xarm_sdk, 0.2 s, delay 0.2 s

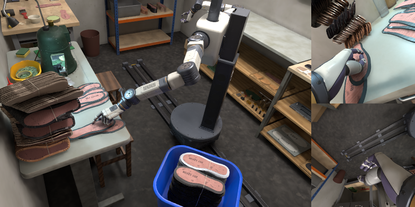R 445 -572 884, 91 -26 -31, -30 8 -95, 21, tips 15 29 124, 21 65 126, 4 65 126, -13 66 122, -28 67 109. L 344 810 744, 18 25 -95, -55 -78 -31, 0, tips 32 -78 95, 29 -112 120, 5 -40 64, -10 -38 58, -22 -38 55. Base. Camera -267 1540 1706, 30 -70 -65, -89 -45 6
right.set_servo_cartesian([445.3, -571.7, 884.5, -108.2, 0.0, -105.6])
right.set_gripper_position(187)
right.move_thumb(15.0, 28.7, 124.4)
right.move_index(21.0, 64.8, 125.6)
right.move_middle(3.9, 64.8, 125.6)
right.move_ring(-12.7, 65.6, 121.9)
right.move_little(-27.8, 67.4, 109.3)
left.set_servo_cartesian([344.4, 809.8, 743.6, -161.9, -0.1, -35.3])
left.set_gripper_position(0)
left.move_thumb(32.3, -78.2, 94.9)
left.move_index(29.1, -111.7, 120.5)
left.move_middle(5.5, -40.1, 64.2)
left.move_ring(-9.7, -37.9, 58.3)
left.move_little(-22.3, -37.6, 54.6)
base.move(0.0, 0.0, 0.0)

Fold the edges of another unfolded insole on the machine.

right.set_servo_cartesian([445.5, -571.3, 884.6, -108.2, -0.1, -105.6])
right.set_gripper_position(189)
right.move_thumb(14.7, 28.3, 124.3)
right.move_index(21.1, 65.2, 125.2)
right.move_ring(-12.8, 65.8, 121.8)
right.move_little(-27.7, 67.6, 109.3)
left.set_servo_cartesian([344.6, 809.9, 743.2, -162.1, -0.1, -35.3])
left.move_thumb(32.2, -78.3, 94.8)
left.move_index(29.0, -109.5, 121.6)
left.move_middle(5.5, -39.9, 64.2)
left.move_ring(-9.7, -38.0, 58.2)
left.move_little(-22.1, -37.6, 54.8)
base.move(0.1, -0.2, 0.0)
